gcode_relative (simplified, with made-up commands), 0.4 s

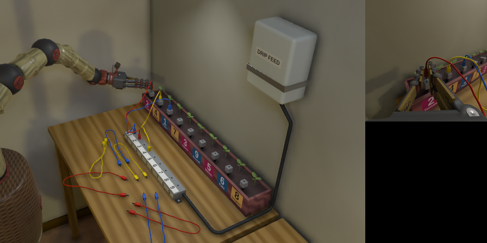R 769 527 171, 95 -27 -14, -27 -96 0, 11. Base. Camera 344 -1210 1141, 28 78 -56, 95 -31 3

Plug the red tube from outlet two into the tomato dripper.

G91 G1 X-0.2 Y0.0 Z-1.9 A0.0 B0.0 C0.0 S0.0
